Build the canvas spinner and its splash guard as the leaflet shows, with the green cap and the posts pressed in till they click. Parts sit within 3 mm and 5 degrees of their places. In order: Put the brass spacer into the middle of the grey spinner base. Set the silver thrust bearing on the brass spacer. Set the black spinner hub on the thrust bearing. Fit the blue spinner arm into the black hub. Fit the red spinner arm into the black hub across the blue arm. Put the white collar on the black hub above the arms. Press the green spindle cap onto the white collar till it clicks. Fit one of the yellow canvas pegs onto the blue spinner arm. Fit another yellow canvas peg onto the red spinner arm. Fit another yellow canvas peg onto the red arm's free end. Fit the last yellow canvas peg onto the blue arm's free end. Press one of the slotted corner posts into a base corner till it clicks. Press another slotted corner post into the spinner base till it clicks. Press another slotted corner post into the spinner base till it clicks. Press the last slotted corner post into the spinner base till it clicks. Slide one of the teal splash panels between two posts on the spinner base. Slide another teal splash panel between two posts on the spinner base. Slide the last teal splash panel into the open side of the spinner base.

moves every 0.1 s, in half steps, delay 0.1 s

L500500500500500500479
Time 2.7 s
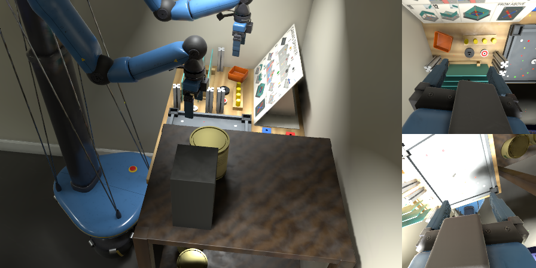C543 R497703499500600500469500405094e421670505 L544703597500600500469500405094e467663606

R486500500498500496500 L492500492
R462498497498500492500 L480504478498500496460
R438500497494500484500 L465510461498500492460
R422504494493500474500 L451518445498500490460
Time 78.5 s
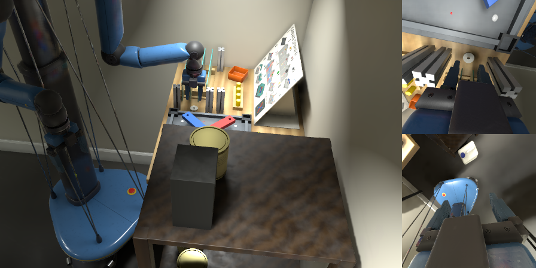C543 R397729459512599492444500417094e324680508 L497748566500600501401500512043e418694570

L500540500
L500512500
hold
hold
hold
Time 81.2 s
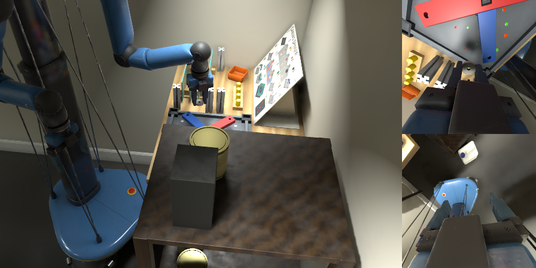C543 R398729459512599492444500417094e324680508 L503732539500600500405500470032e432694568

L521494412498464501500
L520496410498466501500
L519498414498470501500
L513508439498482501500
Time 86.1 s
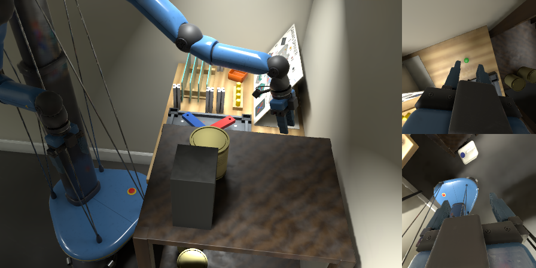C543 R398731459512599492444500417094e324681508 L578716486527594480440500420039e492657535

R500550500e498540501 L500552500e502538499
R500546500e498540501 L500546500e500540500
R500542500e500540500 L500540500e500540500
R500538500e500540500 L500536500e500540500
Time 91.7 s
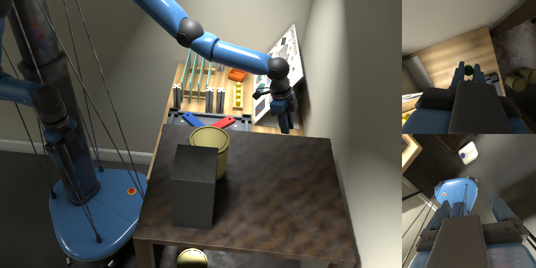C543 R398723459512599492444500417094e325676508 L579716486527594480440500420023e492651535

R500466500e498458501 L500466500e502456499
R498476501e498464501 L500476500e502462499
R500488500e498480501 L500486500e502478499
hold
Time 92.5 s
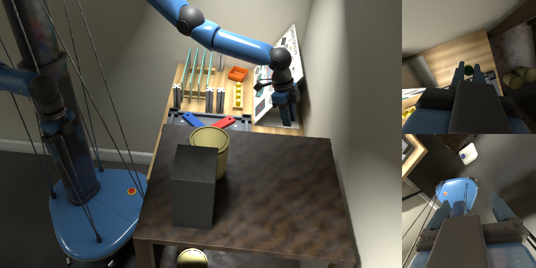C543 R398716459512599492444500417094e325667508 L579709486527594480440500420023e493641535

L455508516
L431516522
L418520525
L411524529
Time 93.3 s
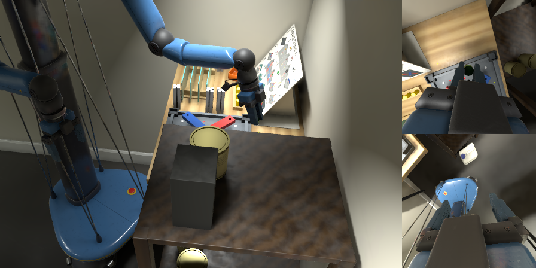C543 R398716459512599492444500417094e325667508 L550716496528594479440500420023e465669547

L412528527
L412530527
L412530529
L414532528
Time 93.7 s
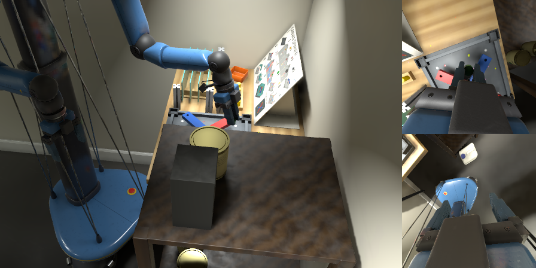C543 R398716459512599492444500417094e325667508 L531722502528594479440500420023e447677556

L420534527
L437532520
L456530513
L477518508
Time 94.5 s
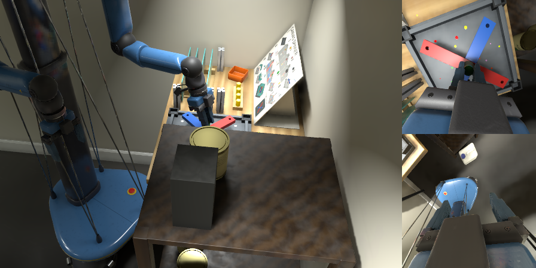C543 R398716459512599492444500417094e324666508 L511732509527594480440500420023e430681567

L500506500
L500512500
L499514498
L499510498
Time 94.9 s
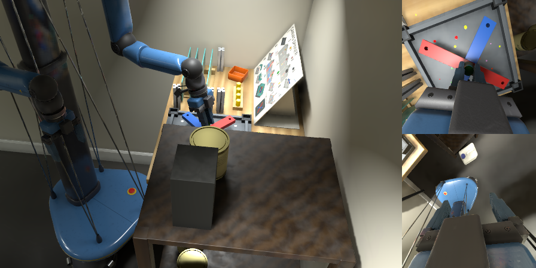C543 R397716459512599492444500417094e324666508 L511733509527594480440500420023e430681567

L500506500
hold
L500500500
hold
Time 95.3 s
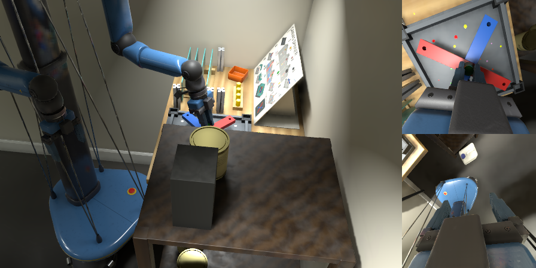C543 R398716459512599492444500417094e324666508 L511735509528594480440500420023e430681567

L500500500
L500504500
L500508500
L500510500
L500510500
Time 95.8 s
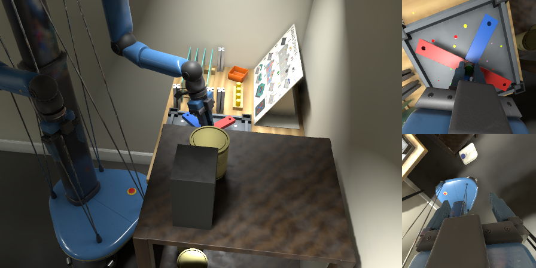C543 R397716459512599492444500417094e324666508 L511736509527594480440500420023e430681567

L500510500
L500516500
L500520500
L500526500
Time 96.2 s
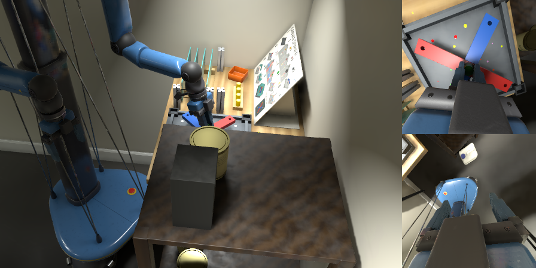C543 R397716459512599492444500417094e324666508 L511737509528594479440500420023e430681567

L500530500
L500534500
L500538500
L500544500
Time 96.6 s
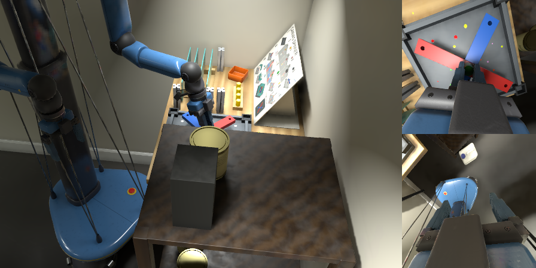C543 R397716459512599492444500417094e324666508 L511737509529593479440500420023e430681567

L506504498501500502500
L502500499501500504500
L501500498
hold
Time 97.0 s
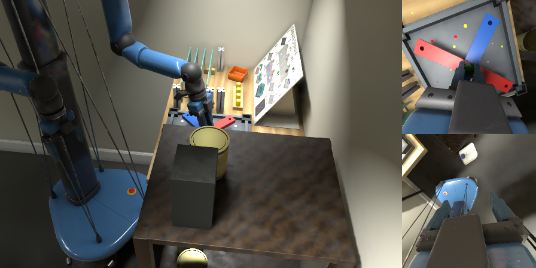C543 R398716459512599492444500417094e324667508 L511737509528594479440500420023e429681568

hold
hold
L501500498501500502512
L499500498
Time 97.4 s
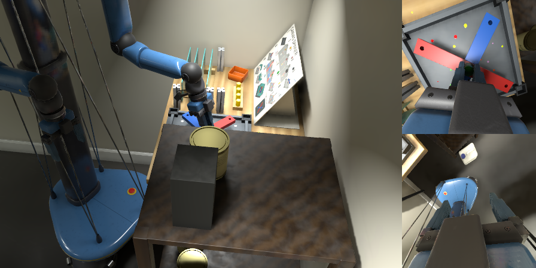C543 R397716459512599492444500417094e324667508 L511737509528594479440500420023e430681567

hold
hold
L499494502
L501474504
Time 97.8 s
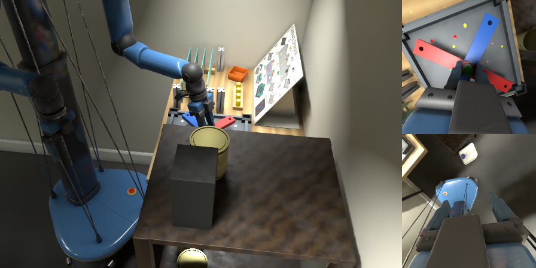C543 R398716459512599492444500417094e325666508 L511737508527594480440500420035e430681567

L504458509
L515460525502504501500
L526470545503508505497
L540476566506514509500
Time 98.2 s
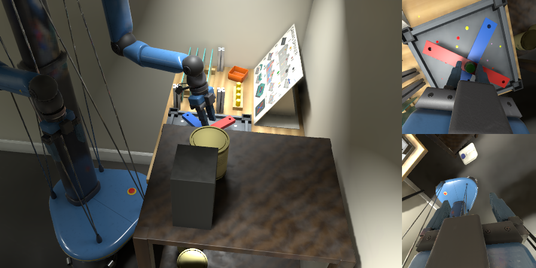C543 R397716459512599492444500417094e325666508 L512730511527594480439500421035e430681567

L548480583509520510500
L550486588511522510500
L550488590511520510500
L552490590513520509500
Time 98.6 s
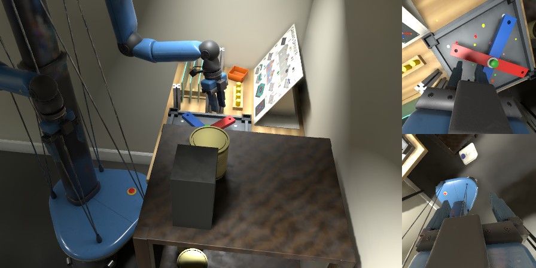C543 R398716459512599492444500417094e325666508 L522726528517597482429500430032e437680566

L552494590513522509500
L552502590513522509500
L550510590514520507500
L549524586514520507500
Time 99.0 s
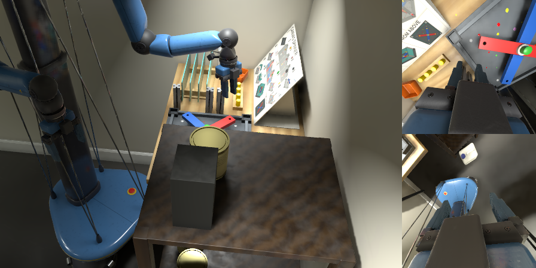C543 R397716459512599492444500417094e325666508 L534725548508599488418499443032e451677566

L545540577512520507500
L535558563512520505500
L526568545511516503500
L515568525509510502500
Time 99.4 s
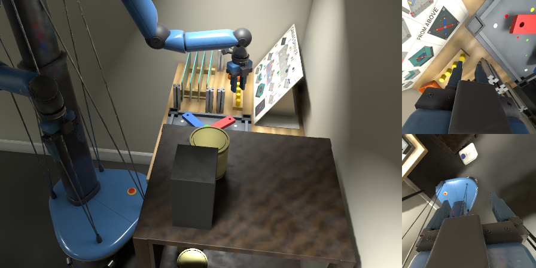C543 R398716459512599492444500417094e324666508 L544733565501600496410499456032e463673569

L507556511504506501500
L501532502502502499500
hold
hold
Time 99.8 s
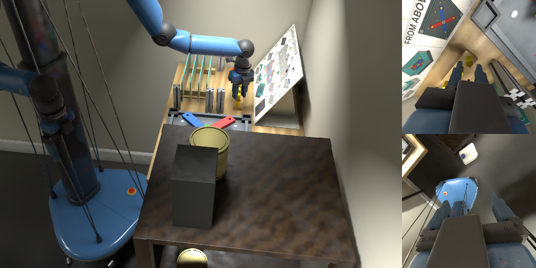C543 R398716459512599492444500417094e324666508 L546745569499600500408499461032e468671570

hold
L499520498
L501538498
L504542499
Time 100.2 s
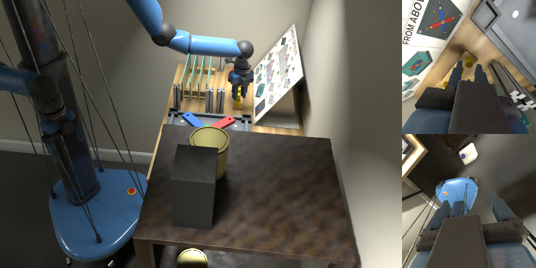C543 R397716459512599492444500417094e324666508 L546747569500600500408500461032e468671570

L502536499
L500522500501500498500
hold
hold
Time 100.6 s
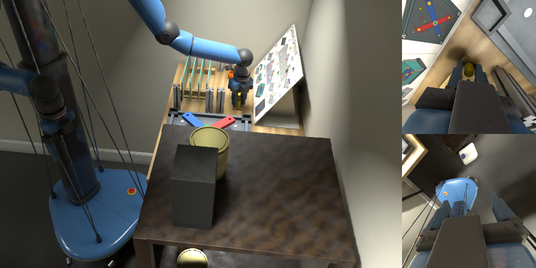C543 R398716459512599492444500417094e325666508 L546755568500600500408500461032e470669569

L498498501500500500478
hold
L500500500
hold
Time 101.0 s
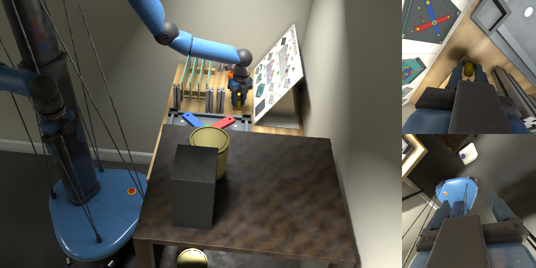C543 R397716459512599492444500417094e324666508 L546755568501600501408501461032e470669569

hold
hold
hold
hold
R500500500 L500476500
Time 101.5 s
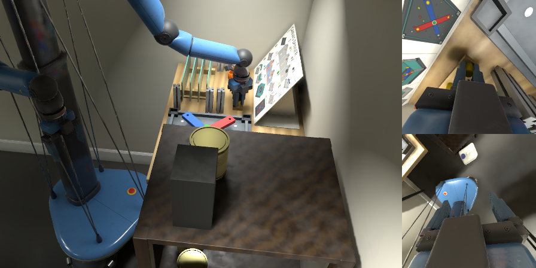C543 R398716459512599492444500417094e325666508 L546755568501600501408501461018e470669569

L499452498
L496442486
L492440471
L488444447
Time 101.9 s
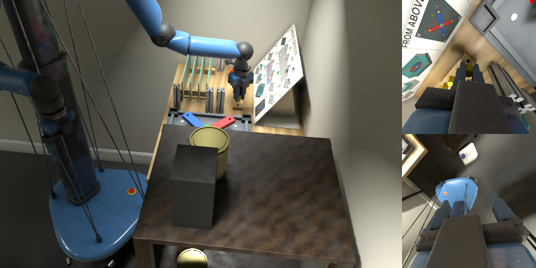C543 R398716459512599492444500417094e325666508 L545745566501600501408501461018e467671569

L485454427
L482466414
L482474408
L482482406
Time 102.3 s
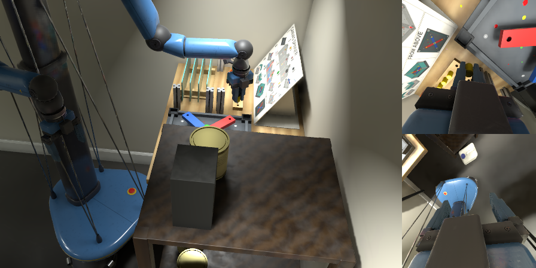C543 R398716459512599492444500417094e324667508 L542735550501600501408501461018e463673564

L479486404
L479490404
L479494404
L481496404
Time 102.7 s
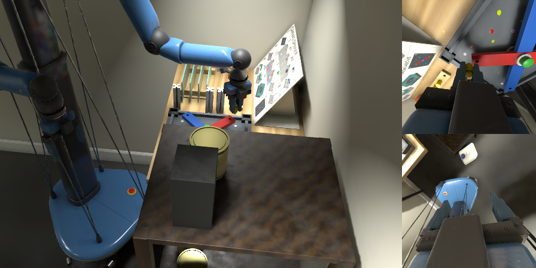C543 R398716459512599492444500417094e324666508 L537732528501600501408501461018e462672557

L481496402
L479496402
L479498404
L480500406
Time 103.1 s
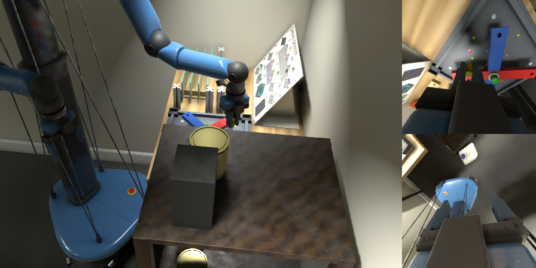C543 R398716459512599492444500417094e324666508 L533732507501600501408501461018e463670548

L480502406498500501500
L484508422
L490514445
L495510472
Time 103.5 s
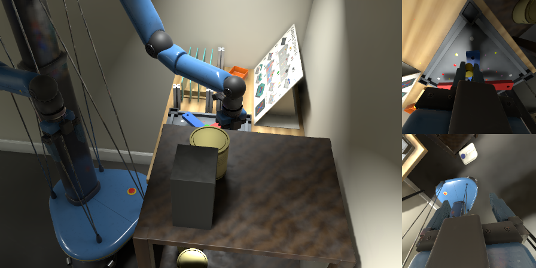C543 R398716459512599492444500417094e324666508 L528733488500600501408501461018e466665538

L498502492
hold
hold
hold
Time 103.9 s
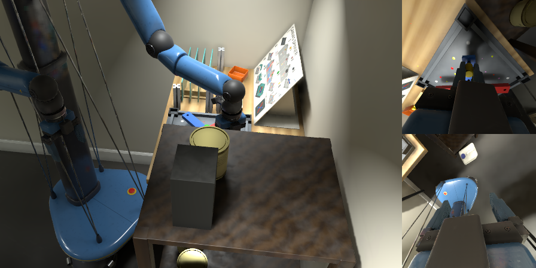C543 R398716459512599492444500417094e324666508 L528734486500600500408500461018e467664536

hold
L500502500
L498506501
L499508502
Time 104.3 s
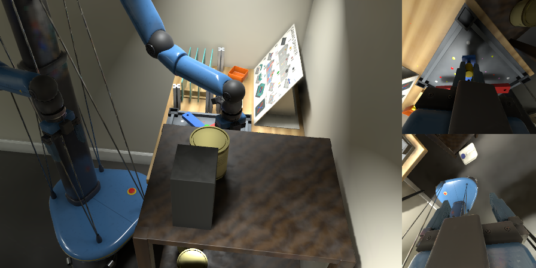C543 R398716459512599492444500417094e324666508 L528735486500600500408500461018e467664536

L499510502
L500510500
L500508500
L500508500
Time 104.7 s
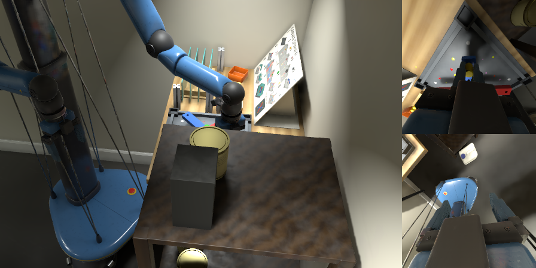C543 R398716459512599492444500417094e325666508 L528737486500600500408500461018e467664536

L500510500
L500510500
L500508500
L500506500
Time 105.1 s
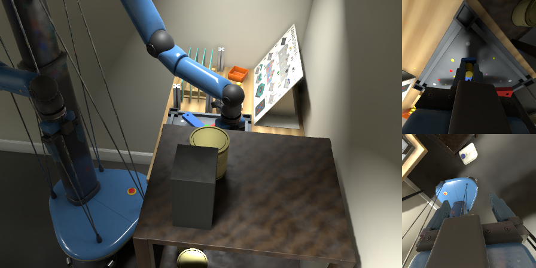C543 R398716459512599492444500417094e325666508 L528739486500600500408500461018e467663536

hold
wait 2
L501500502500500500513
hold
hold
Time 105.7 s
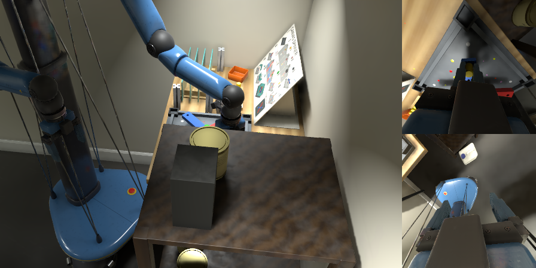C543 R398716459512599492444500417094e325666508 L528740486500600500408501461018e468663536

hold
hold
hold
L498484499
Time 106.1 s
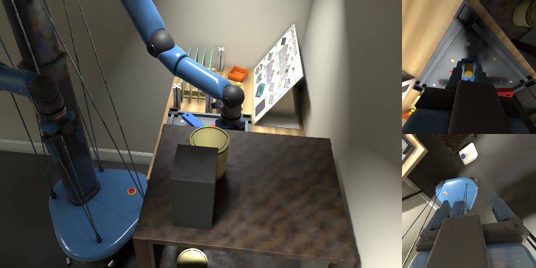C543 R398716459512599492444500417094e325666508 L528740486500600500408501461031e468663536

L498458501
L504450514
L508462537
L513480565
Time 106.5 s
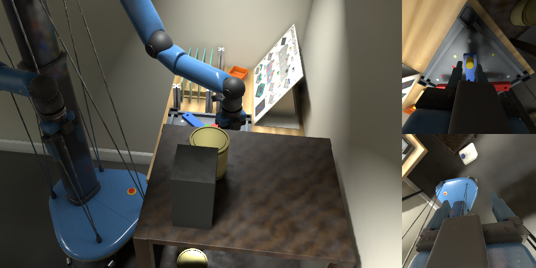C543 R398716459512599492444500417094e325666508 L529732488501600500408501461031e466665537

L519492588
L520500602
L519504607
L519508607
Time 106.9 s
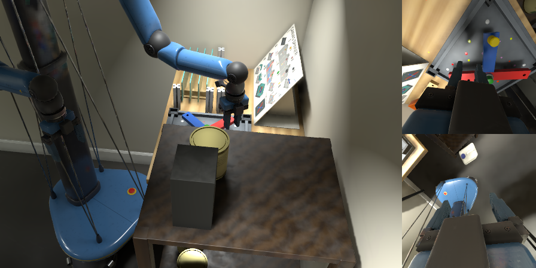C543 R398716459512599492444500417094e325667508 L533730508500600500408500461031e464670547

L521510604
L521510604
L521512604
L521512606
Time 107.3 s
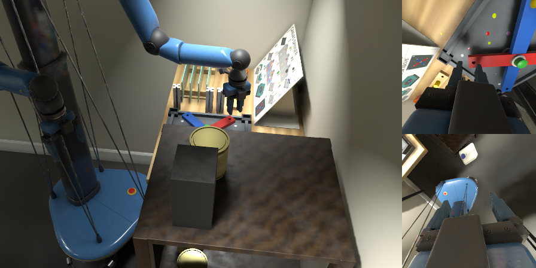C543 R397716459512599492444500417094e325666508 L537732532500600500408500461031e462673557

L521514604
L521516604
L519518605
L520520602
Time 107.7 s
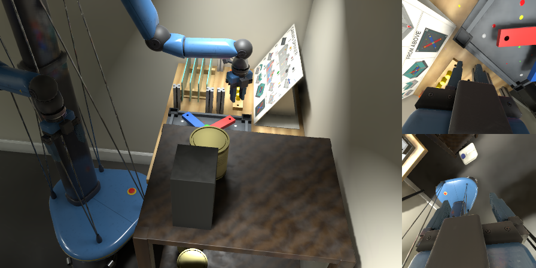C543 R398716459512599492444500417094e325666508 L542736555500600500408500461031e462673564

L520526602
L519530588
R500500500 L513536565
L508530539
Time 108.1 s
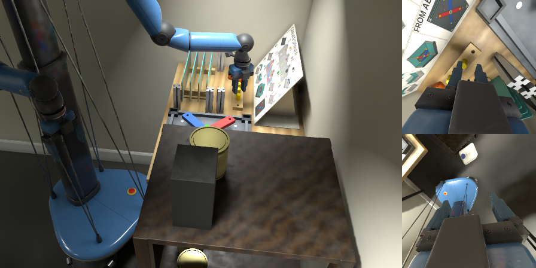C543 R398716459512599492444500417094e325666508 L546742576500600500408500461031e467671571

L502514516
hold
hold
hold
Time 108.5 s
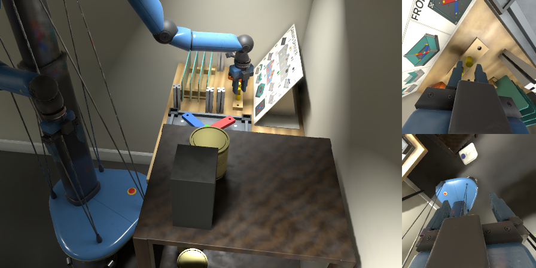C543 R398716459512599492444500417094e324666508 L547745579500600500408500461031e469670573

L499520498
L501540498501500502500
L501542498
L500536500
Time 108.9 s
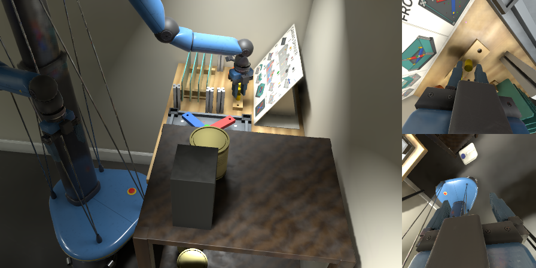C543 R397716459512599492444500417094e324666508 L547751579500600500408500461031e470669573

L498522501
hold
hold
L500498500500500500478
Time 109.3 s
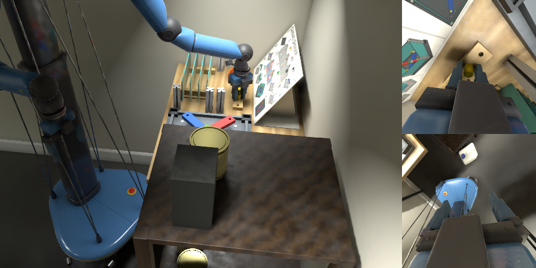C543 R398716459512599492444500417094e325666508 L547755579500600500408500461031e472668573

L500500500
hold
hold
hold
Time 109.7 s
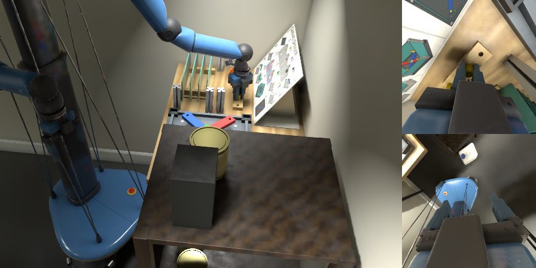C543 R398716459512599492444500417094e324666508 L547755579499600500408500461019e473668573

hold
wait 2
L500474500
L499446498
L494422491
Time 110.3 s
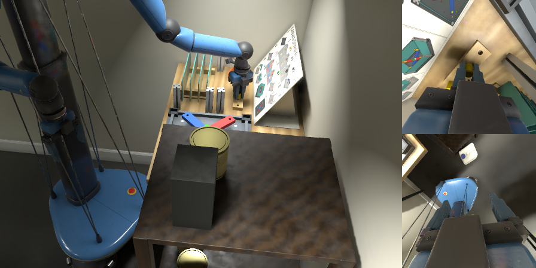C543 R398716459512599492444500417094e324666508 L547751579500600500408500461018e471669573

L487410481
L476412465
L464422449
L454438433
